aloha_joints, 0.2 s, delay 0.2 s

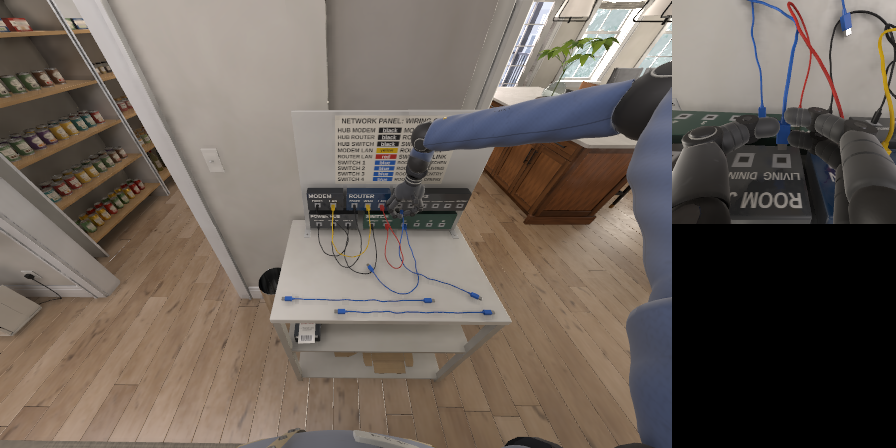R joints 108 36 -126 90 -60 10 55, 879 -286 193, 10 2 -99, 2 100 2, 7, tips 0 -17 158, 15 9 159, -15 16 160. Torso joints 853. Base. Head 0 42. Camera 142 -7 815, 74 0 -67, 0 -100 0
[1.879, 0.621, -2.201, 1.572, -1.046, 0.175, 0.968, 0.04, 0.000, -0.017, 0.158, 0.015, 0.009, 0.159, -0.015, 0.016, 0.160, 0.853, 0.000, 0.000, 0.000, 0.000, 0.734]

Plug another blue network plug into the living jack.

[1.878, 0.622, -2.201, 1.571, -1.045, 0.174, 0.966, 0.00, 0.000, 0.000, 0.147, 0.015, -0.004, 0.152, -0.015, 0.001, 0.152, 0.853, 0.000, 0.000, 0.000, 0.002, 0.733]
